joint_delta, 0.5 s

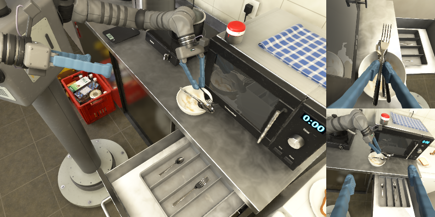R joints 80 49 -30 139 -127 106 -17, 419 -110 1283, 60 59 -54, 80 -49 36, 124. L joints 61 38 -44 96 -138 92 -31, 666 146 1034, 44 -47 -77, -73 -69 0, 7. Camera 726 -475 1660, -20 59 -79, 95 31 -1

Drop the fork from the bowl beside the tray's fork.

L496484502512475501560493
